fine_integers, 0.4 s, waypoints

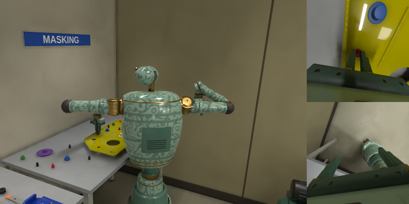R 284 -428 241, -1 0 -100, -98 -18 1, 110. L 383 359 64, 0 0 -100, -58 -81 1, 14. Base. Camera -1403 291 794, 95 -20 -26, -20 -98 3
28416,-42838,24150,24016,-20064,-107,11000,38302,35888,6395,29867,-9555,-49,1358,0,0,0

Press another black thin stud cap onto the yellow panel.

28412,-42848,24166,24044,-20048,-117,11000,37291,37659,9027,29863,-9594,7,3385,8,-5,-2
